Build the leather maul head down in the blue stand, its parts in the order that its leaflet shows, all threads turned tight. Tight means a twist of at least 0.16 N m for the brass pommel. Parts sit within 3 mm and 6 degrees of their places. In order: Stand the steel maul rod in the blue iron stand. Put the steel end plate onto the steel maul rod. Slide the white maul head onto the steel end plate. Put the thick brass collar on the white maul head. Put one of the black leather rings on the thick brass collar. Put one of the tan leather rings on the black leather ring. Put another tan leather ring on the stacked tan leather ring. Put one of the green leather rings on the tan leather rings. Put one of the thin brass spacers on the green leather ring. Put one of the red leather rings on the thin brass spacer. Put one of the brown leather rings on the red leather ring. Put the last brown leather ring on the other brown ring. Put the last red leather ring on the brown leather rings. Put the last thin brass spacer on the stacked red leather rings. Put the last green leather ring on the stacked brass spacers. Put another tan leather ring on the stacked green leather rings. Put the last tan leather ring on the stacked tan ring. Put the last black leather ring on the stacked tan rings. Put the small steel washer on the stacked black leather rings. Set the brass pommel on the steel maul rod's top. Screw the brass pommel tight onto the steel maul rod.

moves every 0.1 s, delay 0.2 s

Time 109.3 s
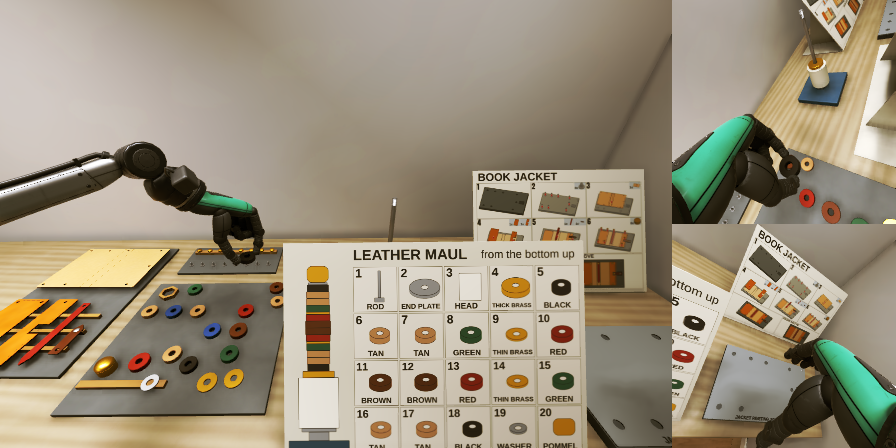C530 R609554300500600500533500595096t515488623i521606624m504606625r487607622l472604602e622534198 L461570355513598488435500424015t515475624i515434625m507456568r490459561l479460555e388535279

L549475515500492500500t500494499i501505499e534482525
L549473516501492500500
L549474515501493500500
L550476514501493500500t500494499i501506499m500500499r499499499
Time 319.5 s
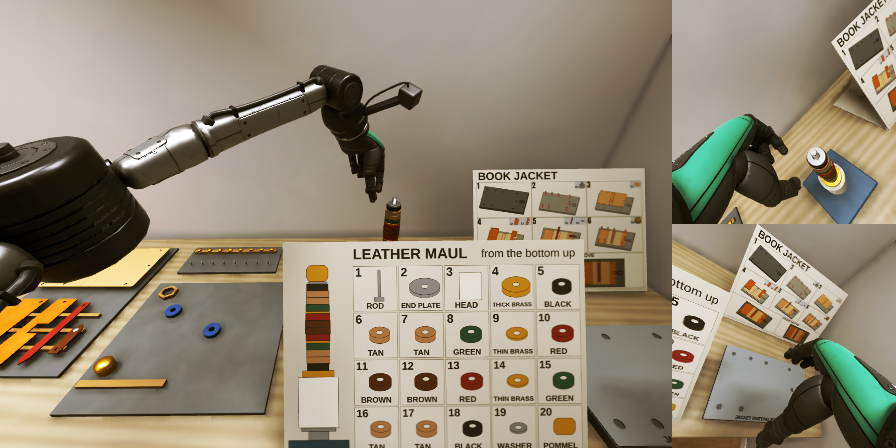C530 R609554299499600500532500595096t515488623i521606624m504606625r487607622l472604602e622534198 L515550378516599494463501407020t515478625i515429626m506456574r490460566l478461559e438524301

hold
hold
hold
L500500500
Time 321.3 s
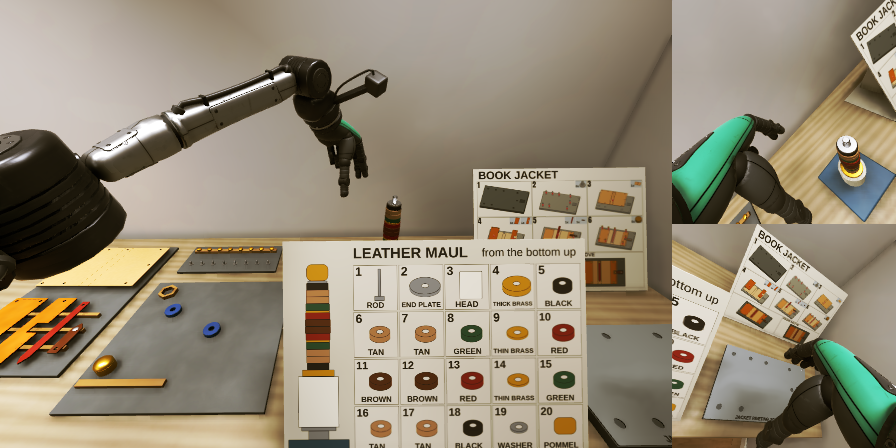C530 R609554299499600500532500595096t515488623i521606624m504606625r487607622l472604602e622534198 L508548380516599494463500407096t515512623i523394624m506394626r490460566l479461560e436523300

L465511499499488501500t500484501i500512501m500512500
L454514499499485501500t500487500i500511500m500512500
L448517498499482502500t500489500i500510500m500512500e461501489
L446518496499482502500t500488500i500510500m500512500
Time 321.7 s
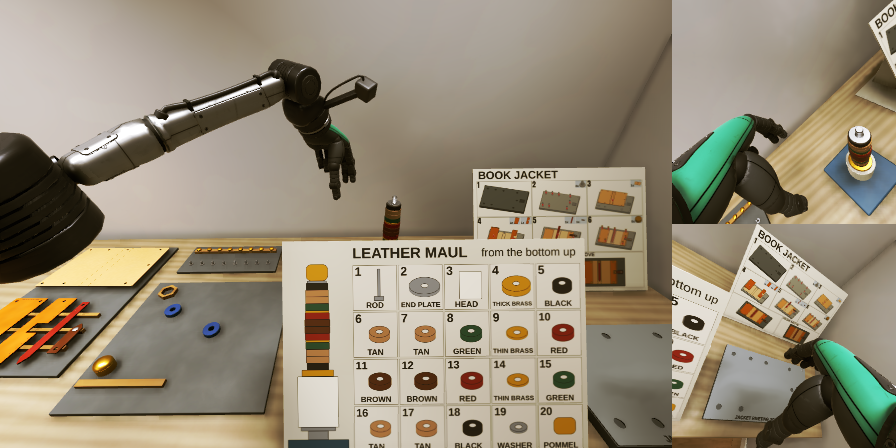C530 R609554299499600500532500595096t515488623i521606624m504606625r487607622l472604602e622534198 L498551380516599495475499403075t515496624i524407626m506406625r490460566l479461560e424524299

L447517495499482502500t500489500i500510500m500512500
L448517494498481502500t500497500i500510500m500511500
L449517492498481502500t500498500i500504500m500505500
L451517490499481502500t500498500i500506500m500504500e473501484
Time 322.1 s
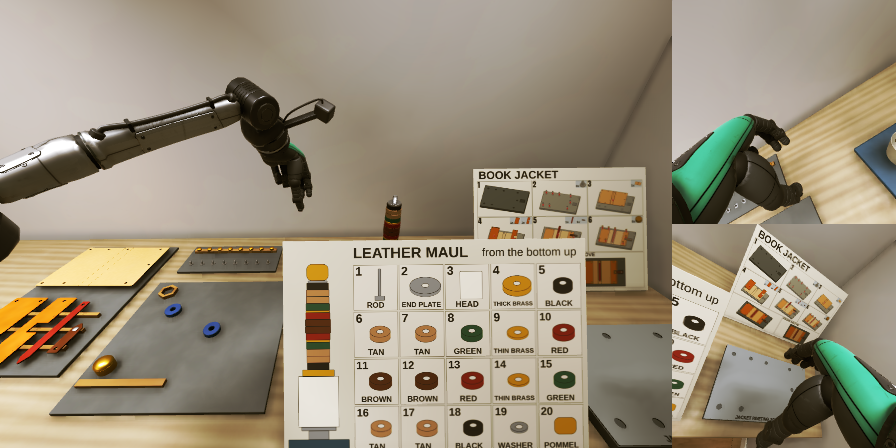C530 R609553299499600500532500595096t515488623i521606624m504606625r487607622l472604602e622534198 L475559379514599498502498400047t515482624i524420626m506421625r490460566l479461560e409526293

L453517488499481503500i500503499l500500499
L456515486499481503500t500499500i500503500l500501500
L458516485498481502500t500498500i500502500m500501500
L460515484498480502500t500499500i500501500
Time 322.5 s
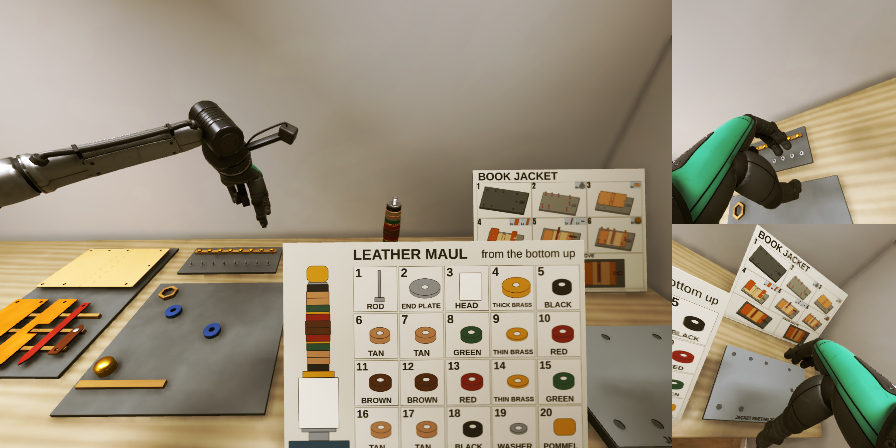C530 R609554300499600500532500595096t515488623i521606624m504606625r487607622l472604602e622534198 L455567375512599500530497405039t515480624i524426625m506426625r490460566l479461559e398528287

L463515483498480502500
L465514481499481502500
L468514479499481502500l500499500e486501486
L470513477498481502500
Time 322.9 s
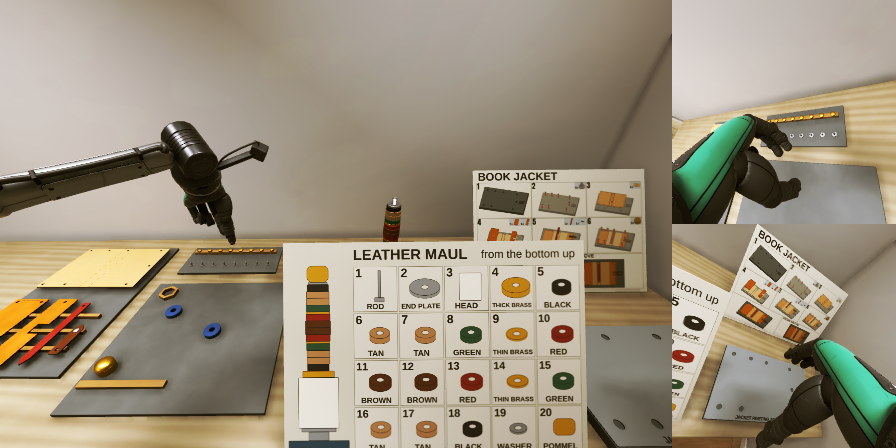C530 R609554299499600500532500595096t515488623i521606624m504606625r487607622l472604602e622534198 L440572369510600501553496416037t515479624i524427625m506427625r490460566l478461560e392530282

L472512475498481502500
L474512474498481502500
L474513471498481502500
L473514466498482502500
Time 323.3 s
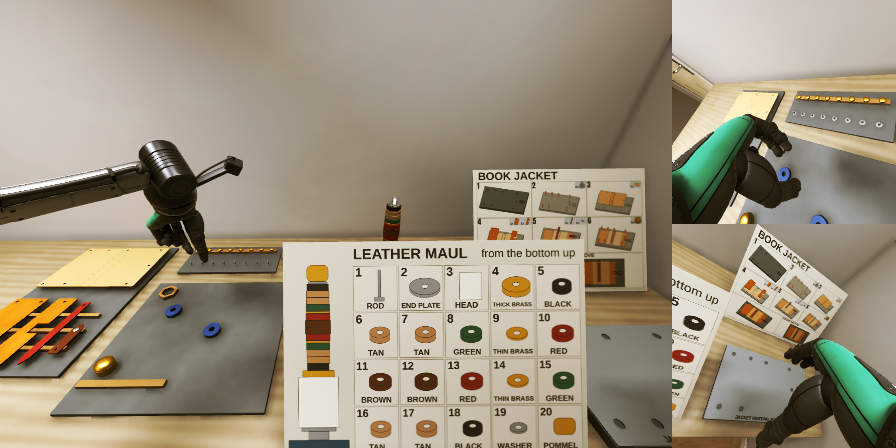C530 R609554299499600500533500595096t515488623i521606624m504606625r487607622l472604602e622534198 L425579358507600502577496437037t515479624i524427625m506427625r490460566l478461560e385532274

L471516461498483502500
L469518458498483502500
L468520459499482502500
L469522462499482502500
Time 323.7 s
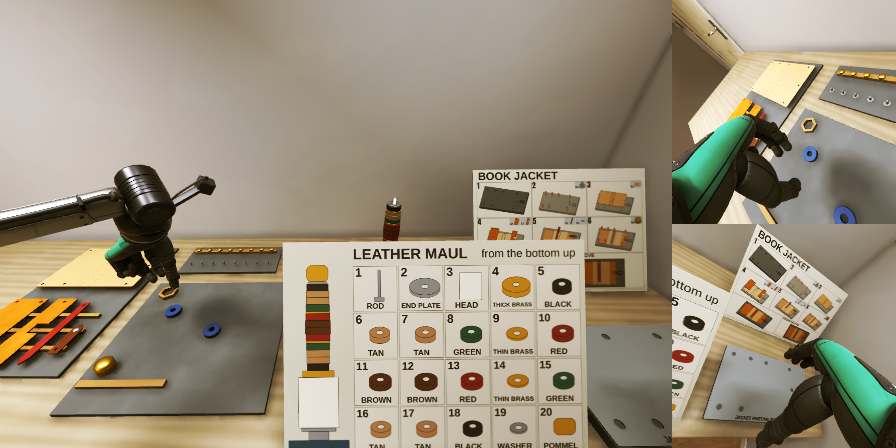C530 R609554299499600500532500595096t515488623i521606624m504606625r487607622l472604602e622534198 L413585344503600502591498459037t515479624i524427625m506427625r490460566l478461560e378536265

L472523467498483502500
L475524472498485502500
L478524479498490501500
L482523486
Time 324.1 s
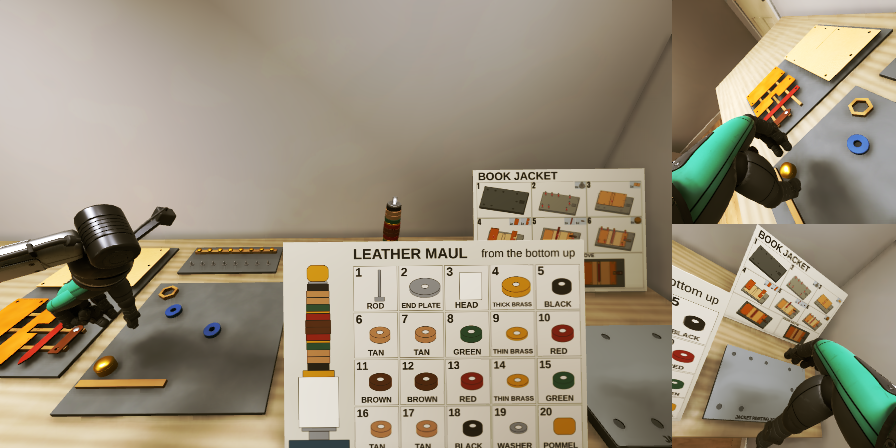C530 R609554299499600500532500595096t515488623i521606624m504606625r487607622l472604602e622534198 L400595328500600501599500484037t515479624i524427625m506427625r490460566l478461560e374540255

L488517493
L495508497
hold
hold
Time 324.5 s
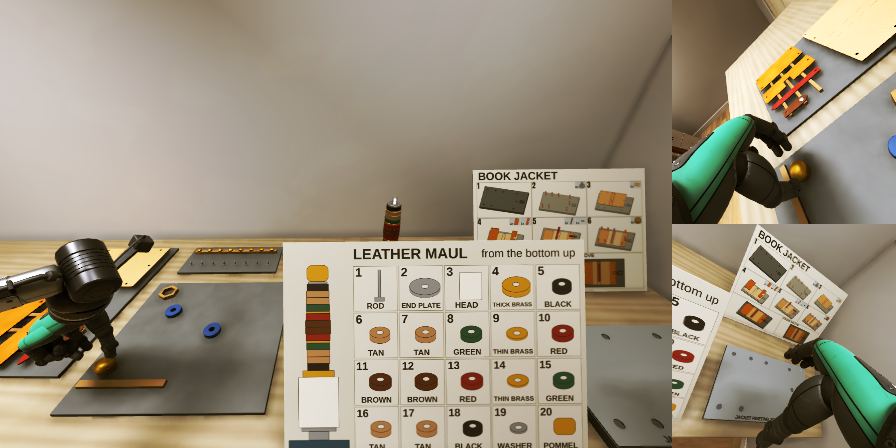C530 R609554299499600500532500595096t515488623i521606624m504606625r487607622l472604602e622534198 L393603323500600500599500490037t515479624i524427625m506427625r490460566l478461560e372542250

hold
hold
hold
L501500501
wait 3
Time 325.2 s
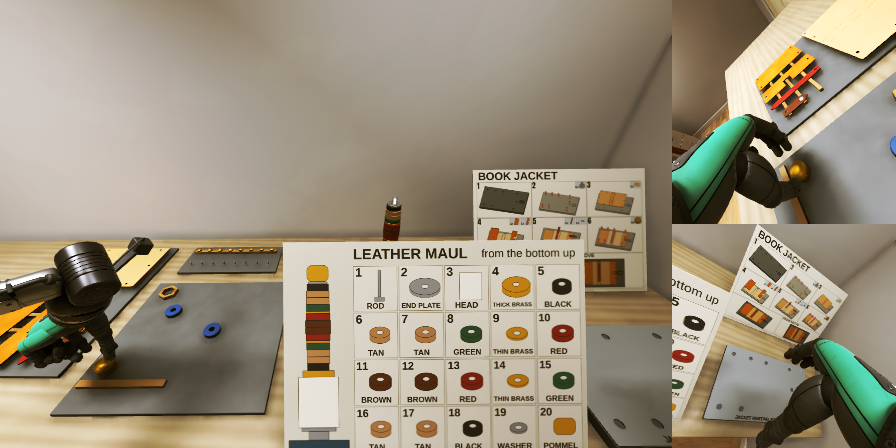C530 R609554299499600500533500595096t515488623i521606624m504606625r487607622l472604602e622534198 L393603323500600500599500490037t515479624i524427625m506427625r490460566l478461560e372542250

L501504499501499500500
L503508498
L503511498
L501512499
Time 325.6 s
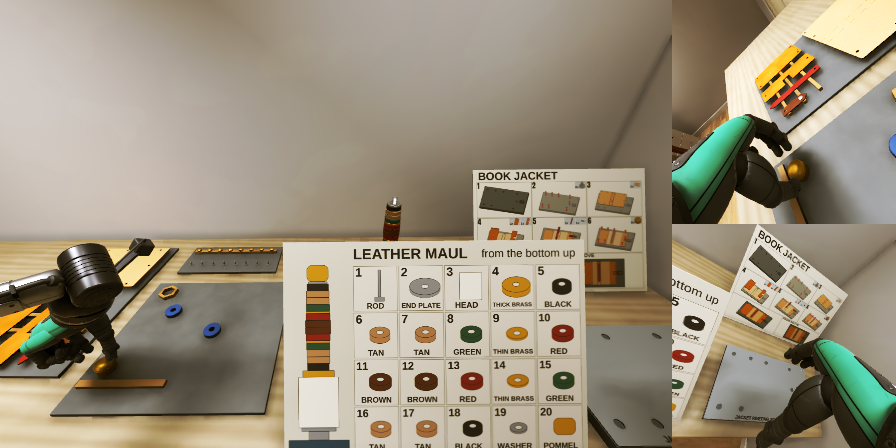C530 R609554299499600500532500595096t515488623i521606624m504606625r487607622l472604602e622534198 L394605323500600500600500491037t515479624i524427625m506427625r490460566l478461560e372542251

L500512500
L500511500
hold
hold
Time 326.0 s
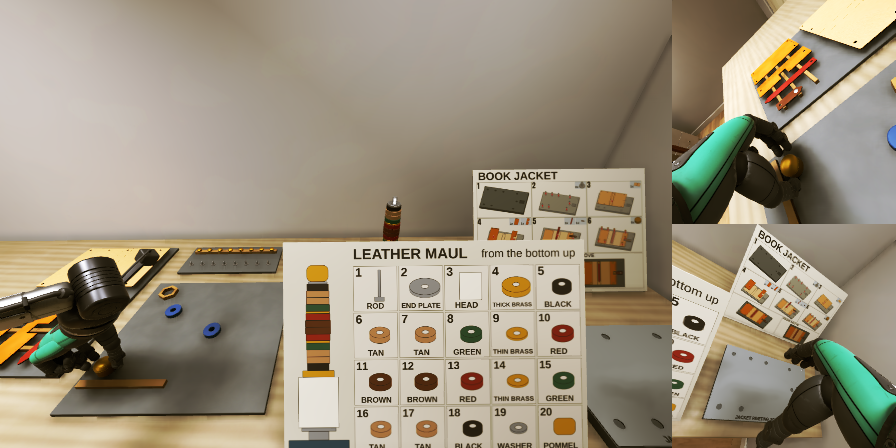C530 R609554299499600500532500595096t515488623i521606624m504606625r487607622l472604602e622534198 L395610323500600500600500491037t515479624i524427625m506427625r490460566l478461560e373543252

hold
L500500499t500495500i500505500m500505500
hold
Lt500495500i500505500m500505500
Lt500495500i500505500m500505500
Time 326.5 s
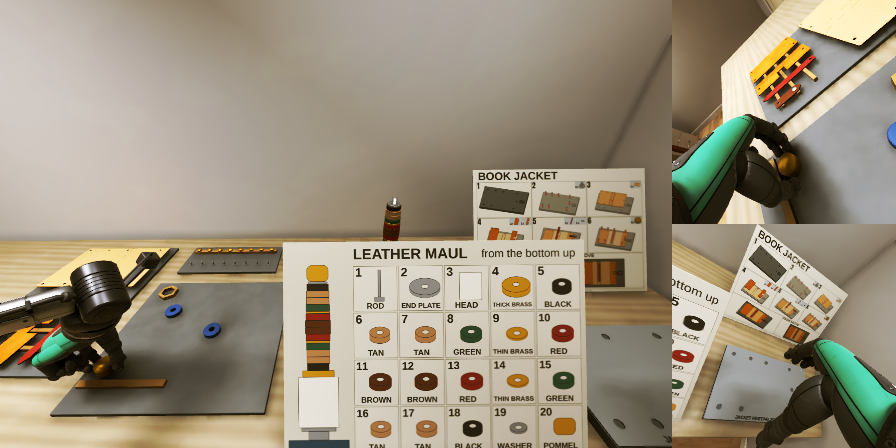C530 R609554299499600500533500595096t515488623i521606624m504606625r487607622l472604602e622534198 L394610323500600500600500491032t515477624i524430625m506430625r490460566l478461560e373543252

Lt500496500i500505500m500505500
Lt500501500i500500499m500505500
Lt500493498i499503499m500502499l501500499
Lt501486496i499506498m500504497r500500497l501500497
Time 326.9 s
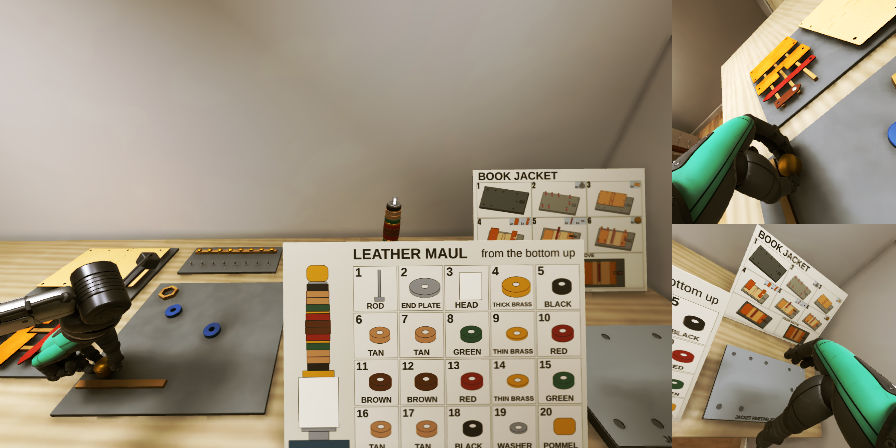C530 R609554299499600500532500595096t515488623i521606624m504606625r487607622l472604602e622534198 L394610323500600500600500491025t515475625i524434626m506435626r490460566l478461560e372543252

hold
Lm500505498r500500497l501500497
L500497500r500500497l501500498
L500493500i499507498l501500498
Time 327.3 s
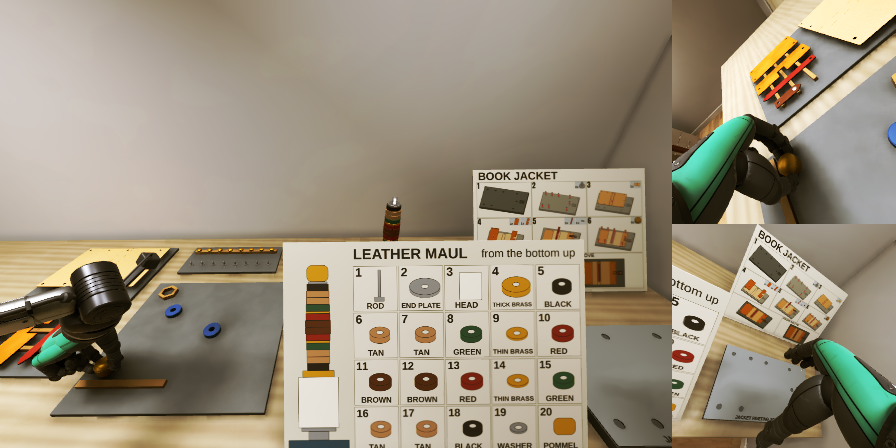C530 R609554299499600500533500595096t515488623i521606624m504606625r487607622l472604602e622534198 L394610323500600500600500491023t515472624i524434625m506435625r490460563l479461557e373543252

L500487500500501500500r500500497l500500498
L500483500
L500477501t501487497m499506498r500499497l500500498
L500471500t501485496i499508498l500499498
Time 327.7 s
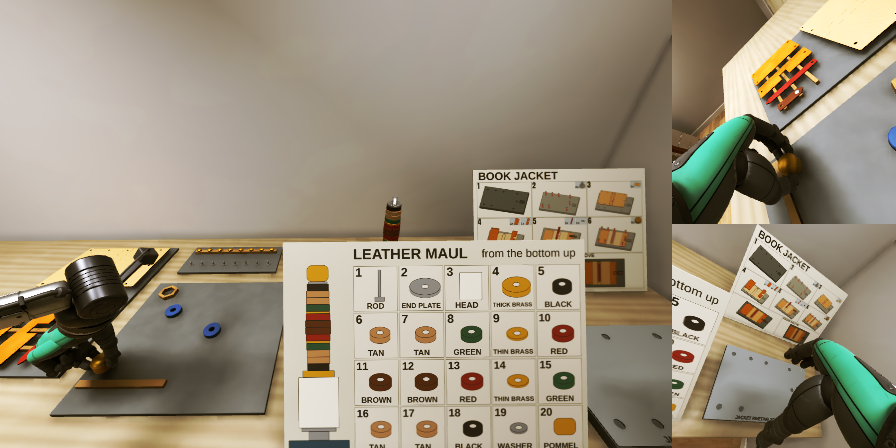C530 R609554299499600500533500595096t515488623i521606624m504606625r487607622l472604602e622534198 L394606323500600501599500490023t515472624i524434625m506435625r490460560l479460554e372542250

L500468500t502484496i499509498m500507498r500499498l500499498
L500468500r500499498
L500476500m500508497l500499499
L500488500r499499499
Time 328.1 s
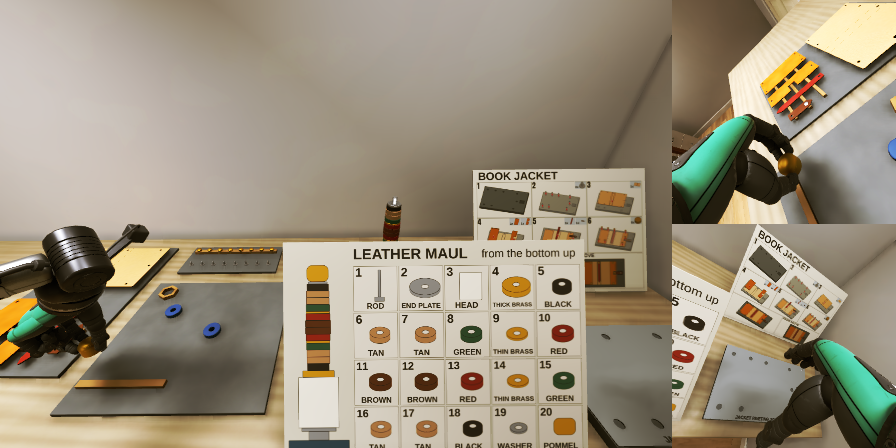C530 R609554299499600500533500595096t515488623i521606624m504606625r487607622l472604602e622534198 L394593323500600501599500490022t515472624i524434625m506435625r490459557l478459552e372541249

hold
hold
Lt501484495m500507497r500499499
B500497500
B500487500
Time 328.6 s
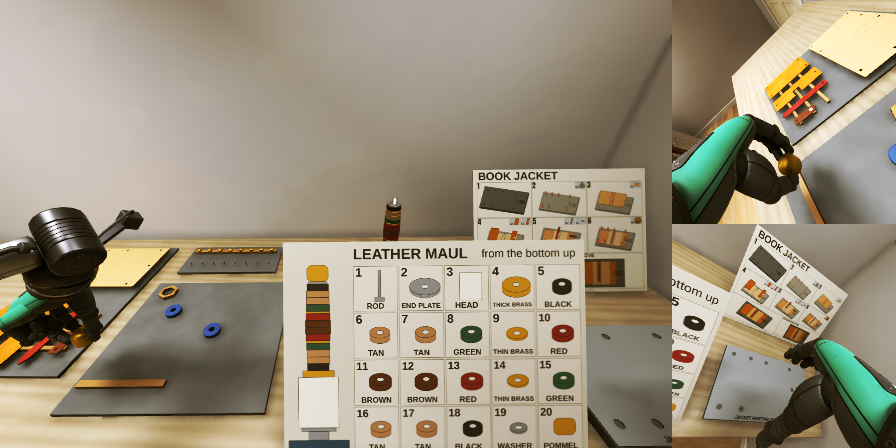C530 R609554299499600500532500595096t515488623i521606624m504606625r487607622l472604602e622534198 L394590323500600500599500490022t516472624i524434625m506435625r490458556l478459551e372540249

B501474500
B501462499
B502453499
B502449499
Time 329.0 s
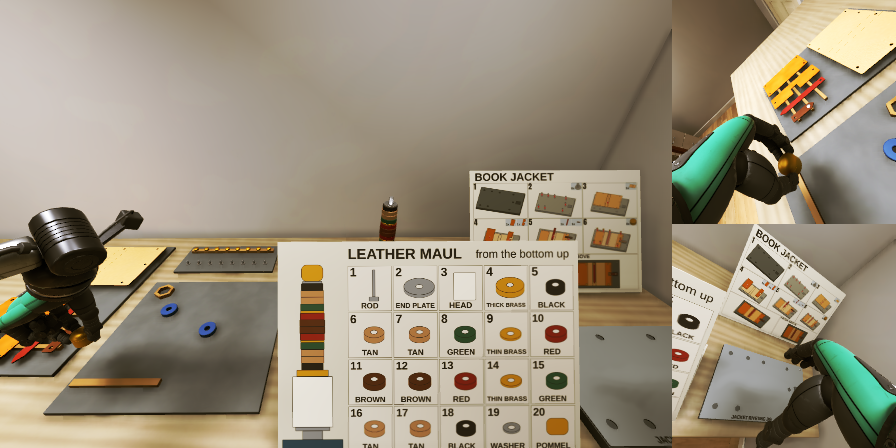C530 R609553299500600500532500595096t515488623i521606624m504606625r487607622l472604602e626534198 L395591323501600500599499490022t516472624i524434625m506435625r490457556l478459551e376540249

B502450500
L499500500 B501455499
B501463500
B501475500
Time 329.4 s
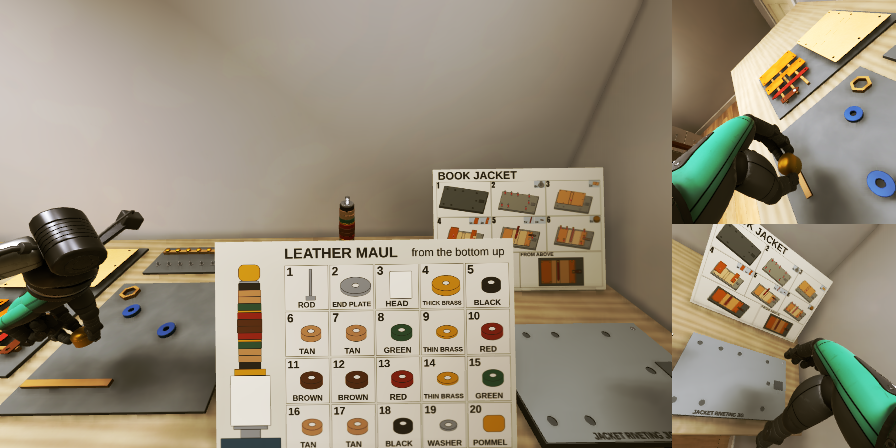C530 R609554299499600500533500595096t515488623i521606624m504606625r487607622l472604602e623534198 L394590323500600500599500490022t516472624i524434625m506435625r490457556l478459551e373540249

B500489500
hold
hold
hold
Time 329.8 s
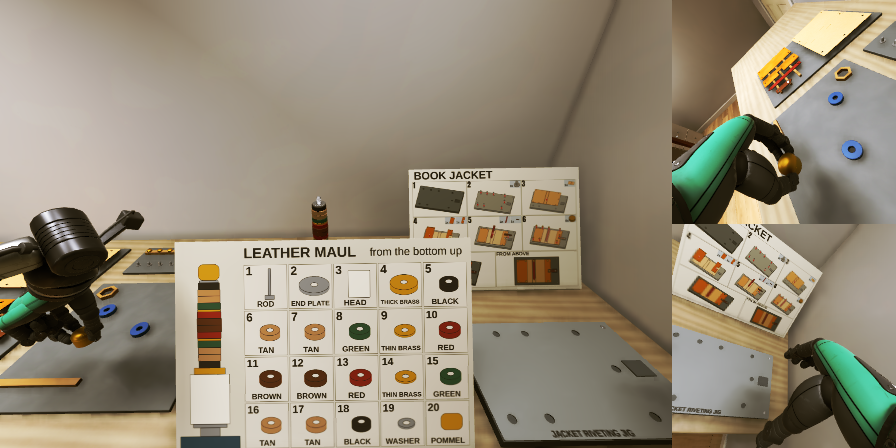C530 R609554299499600500533500595096t515488623i521606624m504606625r487607622l472604602e620534198 L394590323499600500599501490022t516472624i524434625m506435625r490457556l478459551e370540249

hold
hold
hold
hold
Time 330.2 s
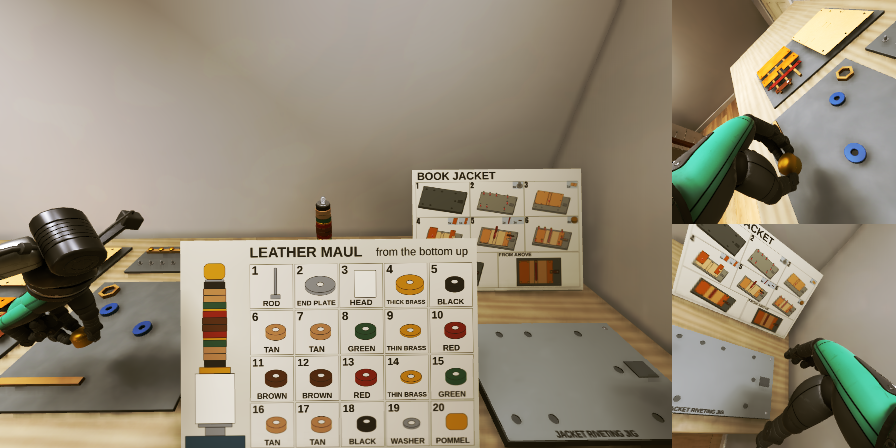C530 R609554299500600500532500595096t515488623i521606624m504606625r487607622l472604602e622534198 L394591323500600500599500490022t516472624i524434625m506435625r490457556l478459551e372540249

hold
hold
hold
L505494512500502500500t500484496i498510497
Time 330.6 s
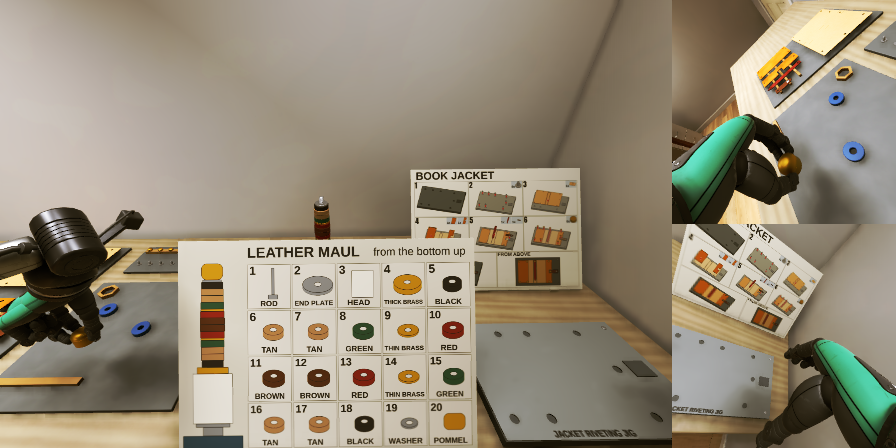C530 R609554299500600500532500595096t515488623i521606624m504606625r487607622l472604602e622534198 L394590323500600500599500490022t516472624i524434625m506435625r490457556l478459551e372540249

L510488526500505500500
L515484539500506500500
L518481546500507500500
L520479549500507500500
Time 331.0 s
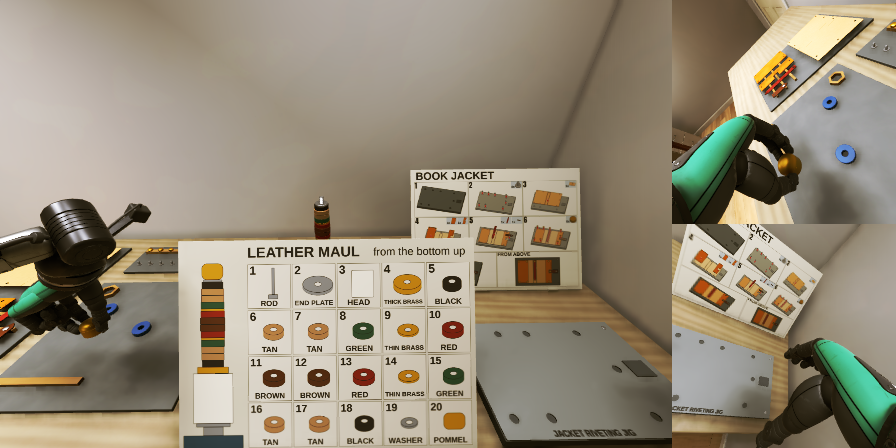C530 R609554299500600500533500595096t515488623i521606624m504606625r487607622l472604602e622534198 L396588328500600500599500486022t515472624i524435625m506435625r490457556l478459551e373540254

L521478548501507501500e524488539
L524477546501507501500e526487536
L527476545501508500500e529488535
L531476542500508500500e531490532
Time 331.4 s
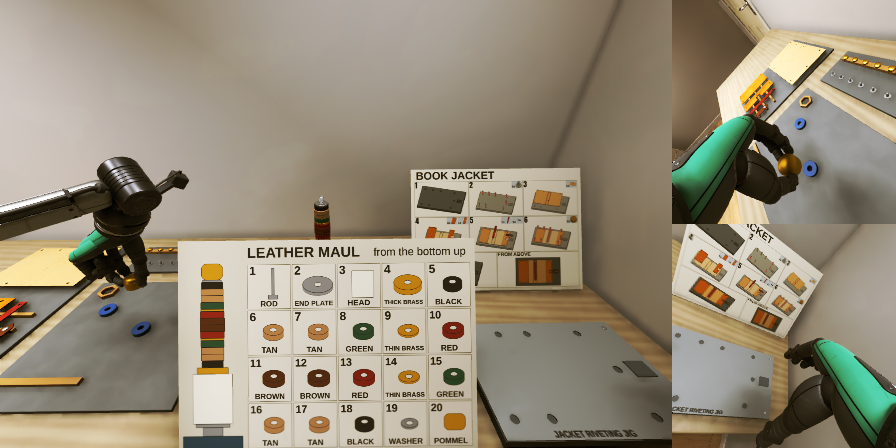C530 R609554299500600500532500595096t515488623i521606624m504606625r487607622l472604602e622534198 L406579350500600500597500475022t514472624i524435625m506435625r490457556l478459551e385535274

L534474539501509500500e533489530
L539473533501509500500t502484495m500506498e535486527
L543473526501510500500e533486521
L547474517501510500500e532486518
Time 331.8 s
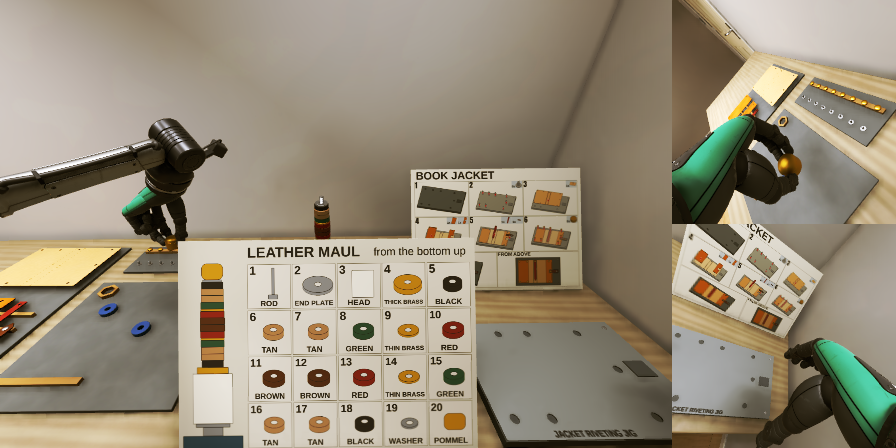C530 R609554299500600500533500595096t515488623i521606624m504606625r487607622l472604602e622534198 L417570366500600500594500465022t514472624i524435625m506435625r490457556l478459551e396531285

L550475510501510500500
L552476501500509500500
L552477495500508500500
L552478491501507500500e526487508
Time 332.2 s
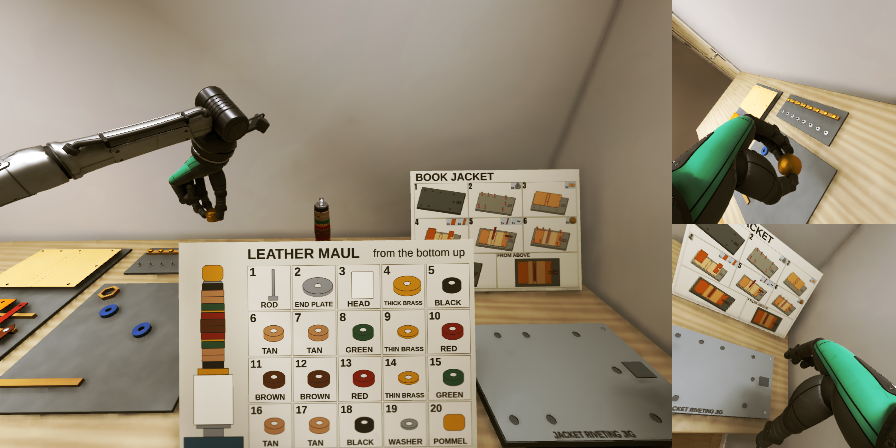C529 R609554300499600500533500595096t515488623i521606624m504606625r487607622l472604602e622534198 L437560374500600500588500452022t515472624i524435625m506435625r490457556l478459551e410526293

L553479490501506500500e530481505
L553480491500506500500e533476502
L553481493500506500500e536477500
L551485499500506499500e539487502
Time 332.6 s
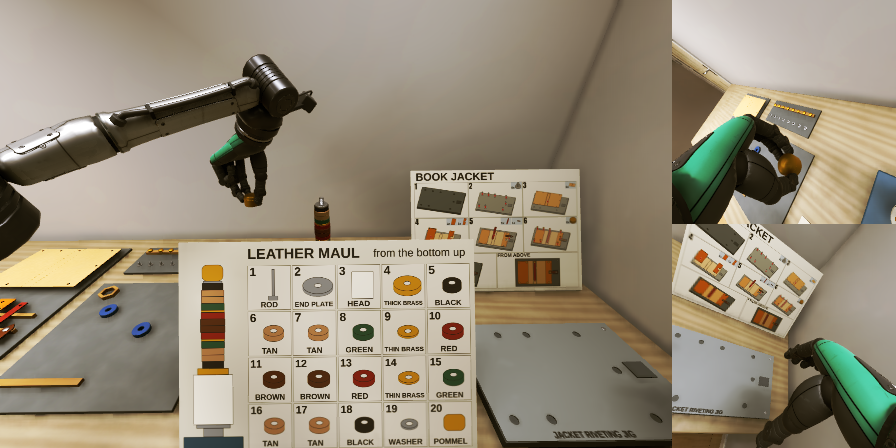C530 R609554299500600500533500595096t515488623i521606624m504606625r487607622l472604602e622534198 L462549370499600500582501442022t515472624i524435625m506435625r490457556l478459551e425517297

L546492505500506499500e540495503
L535501509500504500500
L523506510
L511506506t503484496
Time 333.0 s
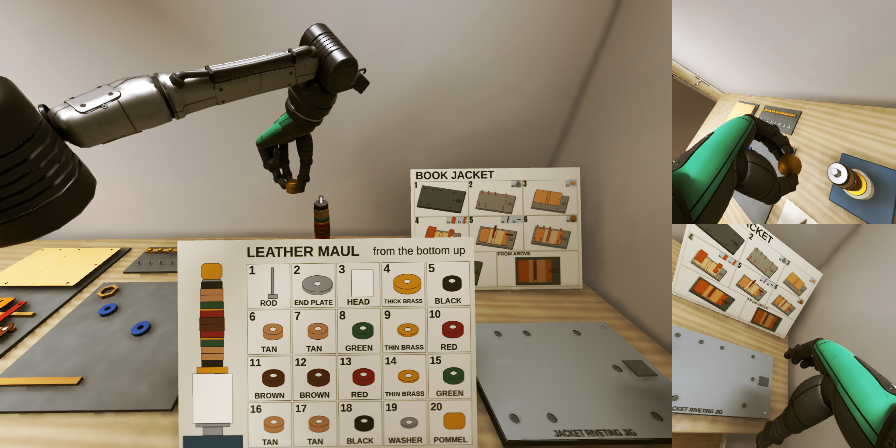C530 R609554299500600500533500595096t515488623i521606624m504606625r487607622l472604602e622534198 L481544370500600500577500436022t515472624i524435625m506435625r490457556l478459551e438513297

L503502502
hold
hold
hold
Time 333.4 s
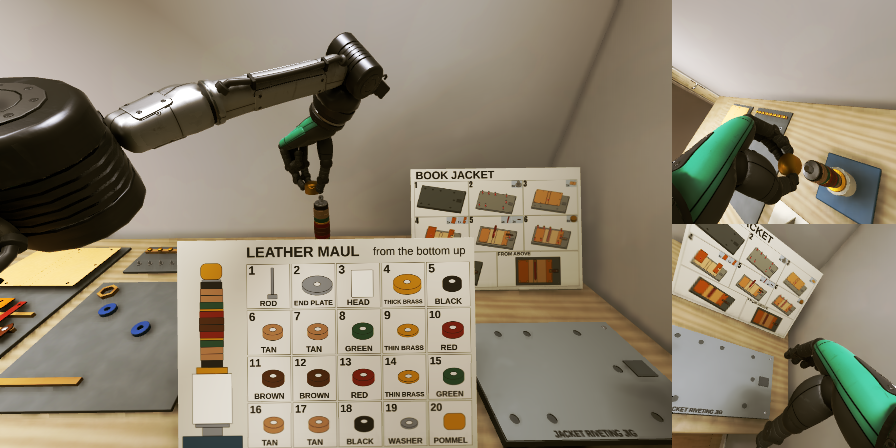C530 R609554299499600500532500595096t515488623i521606624m504606625r487607622l472604602e622534198 L487546372499600500576501435022t516472624i524435625m506435625r490457556l478459551e446515298

hold
L505501501
L509502502
L510502503
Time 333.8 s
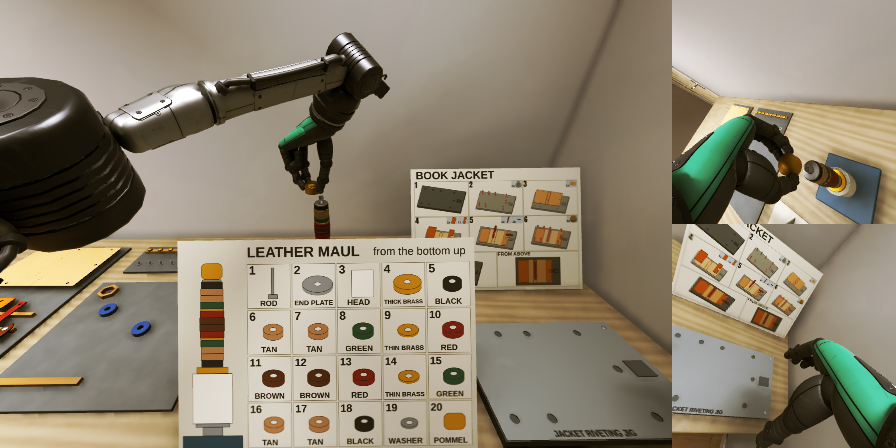C530 R609554299499600500533500595096t515488623i521606624m504606625r487607622l472604602e622534198 L488546373500600500576501435022t516472624i524435625m506435625r490457556l478459551e447515298

L509502503
hold
hold
hold
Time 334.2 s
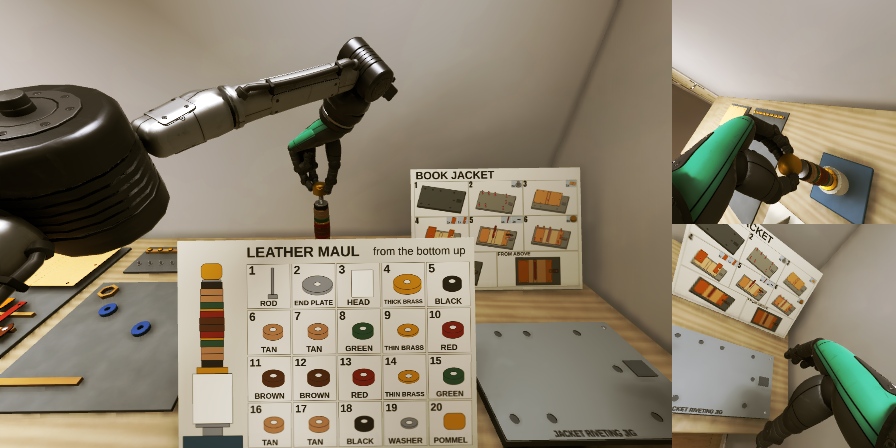C530 R609554299499600500533500595096t515488623i521606624m504606625r487607622l472604602e622534198 L491547374499600500576501435022t516472624i524435625m506435625r490457556l478459551e451516298

hold
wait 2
L500500500
L500501500
L500502499
